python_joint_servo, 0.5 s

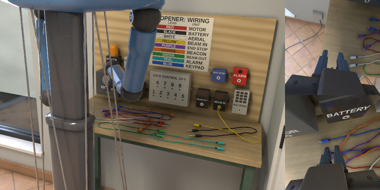R joints -41 16 86 -19 -81 41, 528 84 101, 47 -1 -88, -1 -100 0, 13. L joints 26 -16 140 10 -103 -21, 366 312 185, 39 0 -92, 0 -100 0, 26. Torso joints 778. Base. Camera -986 -597 699, 89 32 -34, 35 -94 3
right.servo_j([-0.720, 0.287, 1.503, -0.324, -1.421, 0.719])
right.gripper.move(0.013)
left.servo_j([0.449, -0.271, 2.440, 0.175, -1.804, -0.373])
left.gripper.move(0.026)
torso.move(0.778)
base.move(0.000, 0.000, 0.000)

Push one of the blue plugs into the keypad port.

right.servo_j([-0.706, 0.386, 1.248, -0.338, -1.257, 0.757])
left.servo_j([0.450, -0.272, 2.440, 0.177, -1.804, -0.375])
